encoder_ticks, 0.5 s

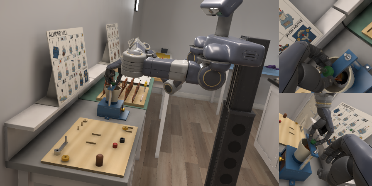R joints 58 48 -27 84 98 -103 -58, 471 -283 216, 22 48 -85, 31 79 53, 20, tips 15 30 124, 21 64 125, 4 64 125, -12 65 122, -28 67 109. L joints -2 91 -85 80 55 -82 73, 515 -119 183, 0 -2 -100, -98 18 0, 18, tips 14 -30 124, 24 -62 125, 6 -63 125, -10 -43 56, -22 -42 51. Torso joints 589. Base. Camera 272 1210 549, 7 -95 -29, -99 -11 13
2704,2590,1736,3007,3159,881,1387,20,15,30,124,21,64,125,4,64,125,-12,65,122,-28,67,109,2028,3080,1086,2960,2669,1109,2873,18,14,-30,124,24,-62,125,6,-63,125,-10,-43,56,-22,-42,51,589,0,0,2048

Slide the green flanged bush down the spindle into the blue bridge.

2703,2591,1736,3005,3159,881,1387,20,15,29,124,21,64,125,4,65,125,-12,65,122,-28,67,109,2018,3080,1082,2949,2667,1105,2868,3,16,-41,121,23,-56,124,6,-58,123,-10,-43,55,-22,-42,51,589,0,0,2048
